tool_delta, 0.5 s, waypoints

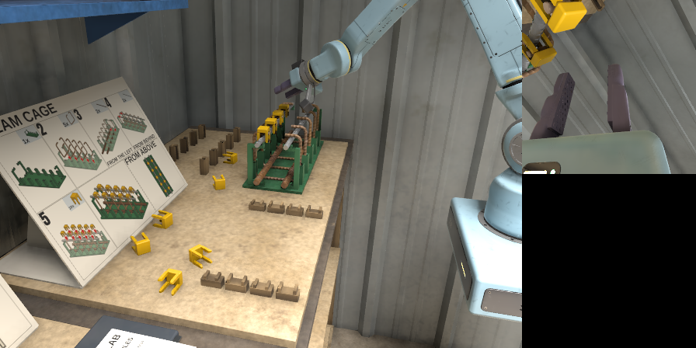R 52 247 1161, -73 51 46, -67 -40 -63, 37. Base. Camera 468, 0 39 92, 100 0 0

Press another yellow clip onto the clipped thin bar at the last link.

R538587490521492558501 B500500500
